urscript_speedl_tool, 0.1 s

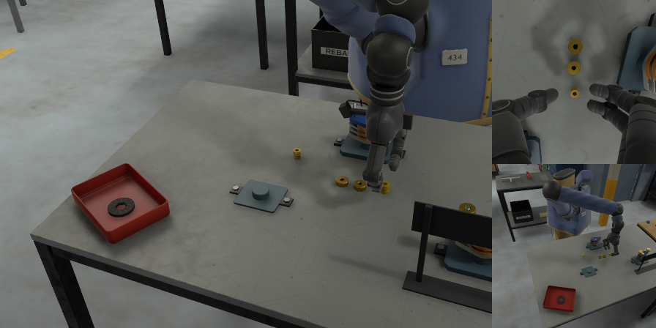R 209 732 921, 1 100 0, 42 -1 91, 49, tips 0 -38 165, 15 34 163, -15 34 163. Base. Camera 773, -5 59 80, 100 8 0

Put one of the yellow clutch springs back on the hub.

speedl(in_tool([-0.006, 0.002, 0.053, 0.00, 0.00, 0.00]), a=5)
rq_move(195)
set_thumb([0.000, 0.000, 0.000])
set_index([0.000, -0.039, 0.002])
set_middle([0.000, -0.028, -0.004])
set_base([0.000, 0.000, 0.00])
